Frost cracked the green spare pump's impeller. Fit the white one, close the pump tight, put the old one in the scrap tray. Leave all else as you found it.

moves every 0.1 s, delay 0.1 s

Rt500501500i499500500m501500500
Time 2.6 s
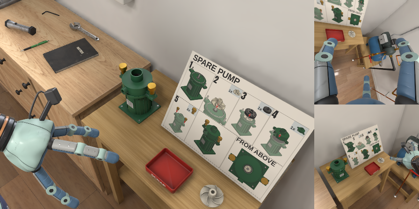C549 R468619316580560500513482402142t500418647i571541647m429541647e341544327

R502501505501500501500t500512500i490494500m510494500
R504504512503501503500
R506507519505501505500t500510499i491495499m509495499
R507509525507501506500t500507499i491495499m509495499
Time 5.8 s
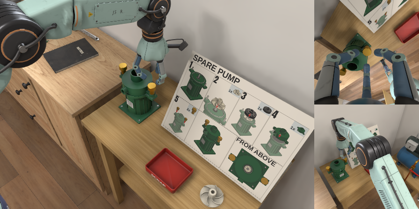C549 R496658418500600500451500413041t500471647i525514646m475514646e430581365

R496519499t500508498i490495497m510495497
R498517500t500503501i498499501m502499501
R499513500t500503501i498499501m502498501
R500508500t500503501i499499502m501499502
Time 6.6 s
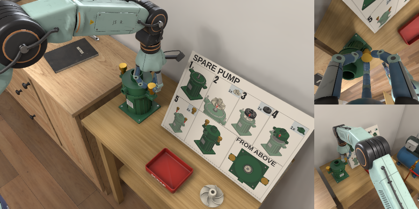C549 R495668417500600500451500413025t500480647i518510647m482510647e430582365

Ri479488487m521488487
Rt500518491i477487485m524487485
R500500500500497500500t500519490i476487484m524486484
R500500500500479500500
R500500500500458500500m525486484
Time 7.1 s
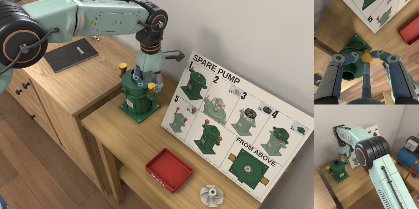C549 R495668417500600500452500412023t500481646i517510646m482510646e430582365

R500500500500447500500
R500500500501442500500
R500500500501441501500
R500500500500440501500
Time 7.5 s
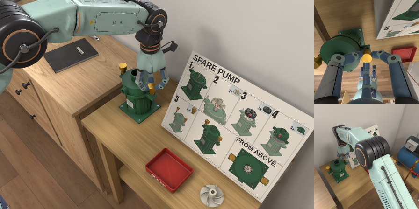C549 R495668417500600500523500403023t500481646i517510646m482510646e430582365

R500500500500440500500
R500500500501440500500
R500500499501440500500
R500500500500441500500
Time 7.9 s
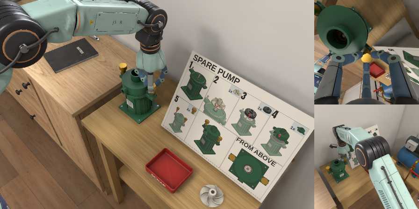C549 R495668417500600500591500458023t500481646i517510645m482510646e430582365

R500500500500441500500
R500500500500440501500
R500500500500440501500
R500500500501441501500
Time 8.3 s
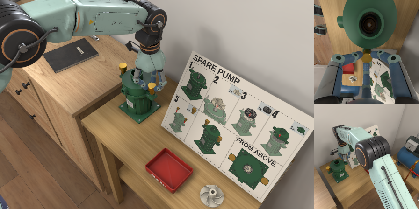C549 R495668417500600500590500544023t500481646i517510645m482510646e430582365

R500500500501441501500
R500500500500440500500i477486485m526487483
R500500500500440500500
R500500500500440501500
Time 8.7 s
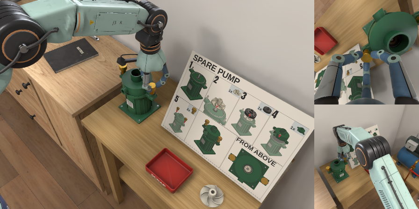C549 R495668417500600500523500597023t500481646i517510645m482510646e430582365

R500500500500441501500
R500500500501441500500
R500500500501440500500
R500500500500440500500
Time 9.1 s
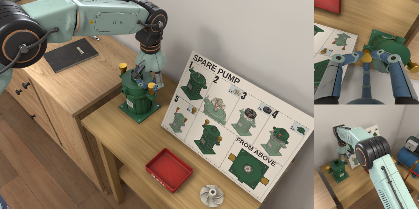C549 R495668417500600500439500579023t500481646i517510646m483510646e430582365

R500500500500443500500
R500500500500450501500t500514494i482489490m520490489
R500500500500469501500t500505498i493496497m507496497
R500499500500489500500t500499500i501500500m499500500
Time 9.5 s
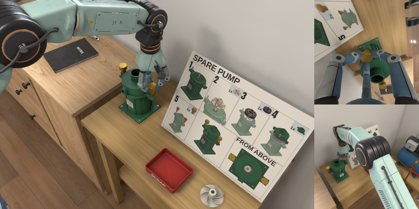C549 R495668417500600500400500508023t500481646i517510646m483510646e430582365

Rt500497500i502501500m498501500
Rt500496500i503502500m497502500
hold
hold
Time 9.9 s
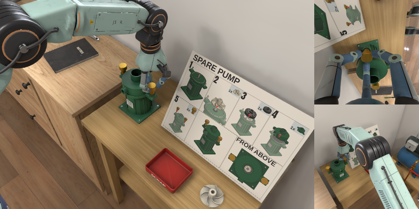C549 R495668417500600500400500498029t500477646i520511646m480511646e430582365

R500500500500522500500t500498500i502501500m499501500
R499500500500544500500m499501500
R500500500499554500500m499501500
R500500500499558500500t500499500m499501500
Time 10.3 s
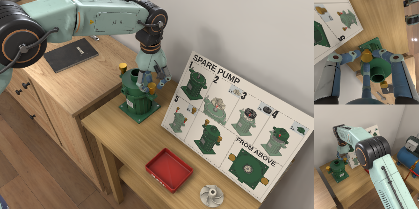C549 R495668417500600500404500530034t500475646i522513646m478513646e430582365

R500501500499560500500
R500500500500559499500
R500500500500559499500
R500500500500560500500
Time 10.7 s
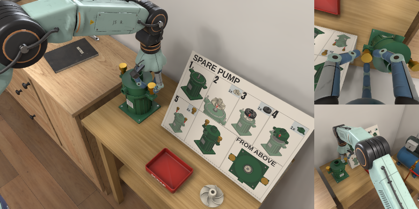C549 R495668417500600500462500592036t500474646i522513646m477513646e430582365

R500500500500559500500i501500500
R500500500499560500500
R500500500499560500500
R500500500500560500500
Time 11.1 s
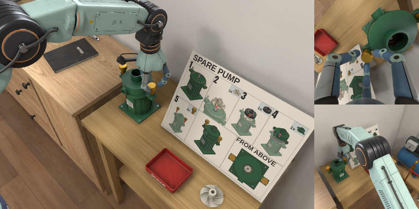C549 R495668417500600500548500588036t500474646i523513646m477513646e430582365

R500500500500559500500
R500500500500560500500
R500500500499560499500
R500500500499560499500
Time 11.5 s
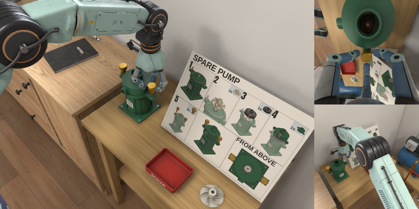C549 R495668417500600500598500518037t500474646i523513646m477514646e430582365

R500500500500559500500
R500500500500559500500
R500500500500559499500
R500500500499559499500
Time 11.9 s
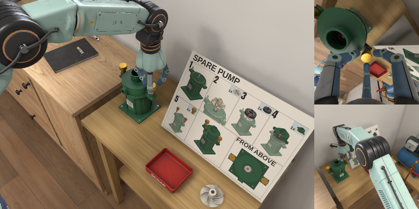C549 R495668417500600500576500434037t500474646i523513646m477514646e430582365

R500500500499560500500
R500501500500559500500
R500501500500556499500
R500500500500550499500t500504500i496498500m503498500
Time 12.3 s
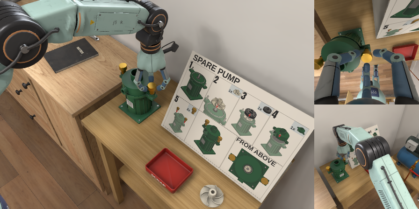C549 R495668417500600500496500400037t500474646i523513646m477514646e430582365

R500500500500531500500
R500500500500511500500t500504500m503498500
Rt500504500i496498500m504498500
Rt500504500i496498500m504498500
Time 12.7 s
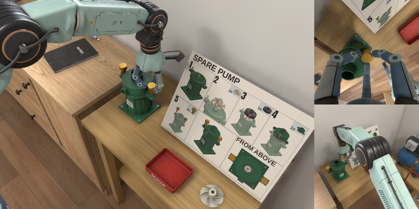C549 R495668417500600500450500413029t500478646i520511646m480512646e430582365

Rt500499500i499500500m500499500
Rt500507497i490494495m510494495
Rt500515492i480489488m519489488
R500500500500496500500t500521490i475486484m525486484
R500500500500478500500t500519490
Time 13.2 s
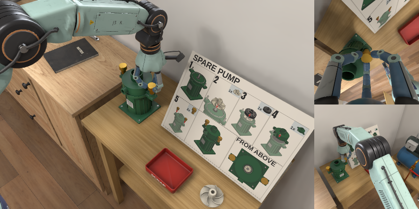C549 R495668417500600500451500413024t500480645i518510646m483510645e430582365

R500499500500459500500
R500499500500447500500
R500499500500442501500
R500499500500440501500
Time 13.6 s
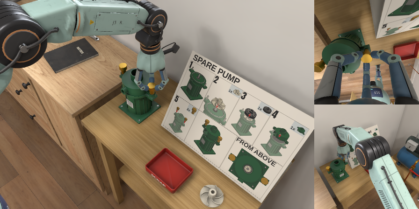C549 R495668417500600500512500401023t500481645i517510645m482510645e430582365

R500499500501440500500
R500499500501440500500
R500499499500441501500
R500500500500440501500
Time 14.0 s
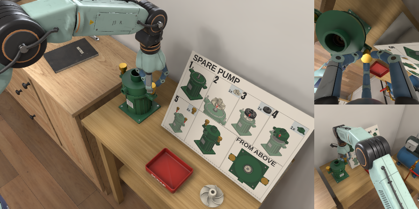C549 R495668417500600500585500447023t500481645i517510645m482510645e430582365

R500500500501440500500
R500499500501440500500
R500500500500441500500
R500500500500441501500
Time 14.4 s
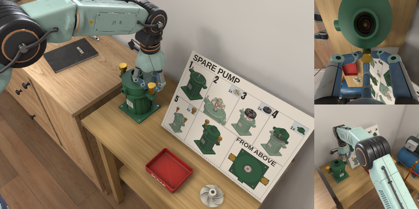C549 R495668417500600500594500533023t500481645i517510645m482509645e430582365

R500500500500441501500i477485485m525488485
R500500500500441500500
R500500500500440500500
R500500500500440501500
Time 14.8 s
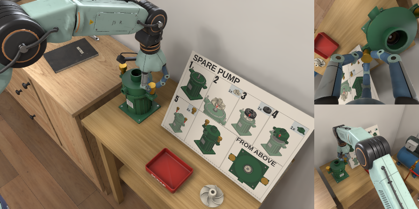C549 R495668417500600500534500594023t500481645i517510645m483510645e430582365

R500500500500441501500
R500500500501440501500
R500500500501440500500
R500500500500440500500
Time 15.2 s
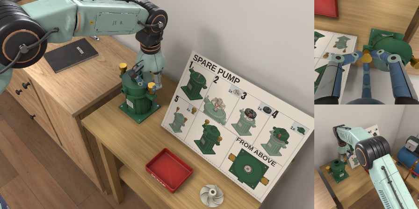C549 R495668417500600500448500585023t500481645i517510645m483510645e430582365

R500500500500441500500
R500500500500443500500
R500500500500449500500t500514494i482489490m519491490
R500499500500469500500t500505498i494496497m507497497
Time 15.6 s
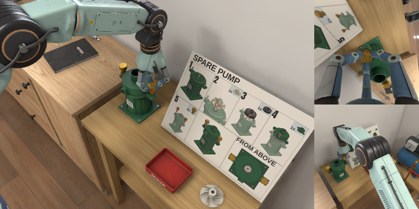C549 R495668417500600500401500516023t500481645i517510645m483510645e430582365

R500499500500489500500t500499500i501500500m499500500
Rt500497500i502501500m497501500
Rt500497500i502501500m498501500
Rm499501500
hold
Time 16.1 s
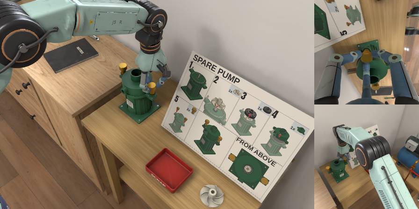C549 R495668417500600500400500498030t500477646i520511646m480511646e430582365

R500500500500504500500t500498500i502501500m499501500
R500500500500522500500i502502500m498501500
R500500500500542500500t500498501m498501501
R500500500500553500500t500498501i502501501m498501501
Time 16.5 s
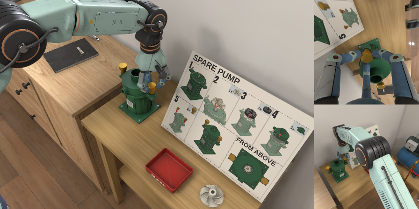C549 R495668417500600500402500521033t500475646i522512646m479512646e430582365

R500500500500557500500
R500500500499559500500
R500500500499559500500
R500500500500560500500
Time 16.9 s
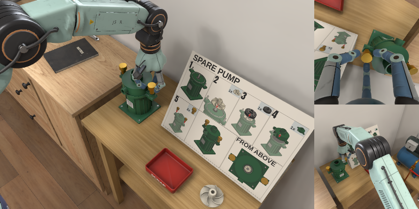C549 R495668417500600500452500587037t500473647i523513647m477513647e430582365

R500500500500560500500
R500500500500559500500
R500500500499559500500
R500500500499560500500
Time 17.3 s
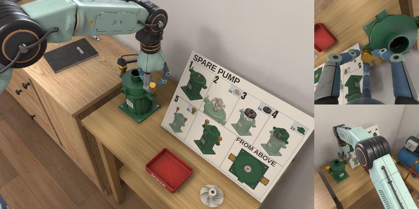C549 R495668417500600500537500593037t500473647i523513647m477513647e430582365

R500501500500560499500
R500500500500560499500
R499500500500560500500
R500500500500560500500
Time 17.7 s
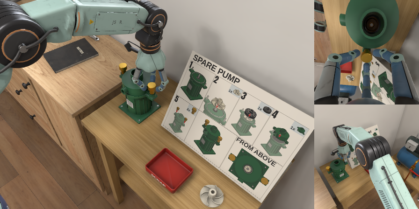C549 R495668417500600500596500528037t500473647i523513647m477513647e430582365

R500500500499559500500
R500500500499559500500
R500500500500559499500
R500500500500560499500
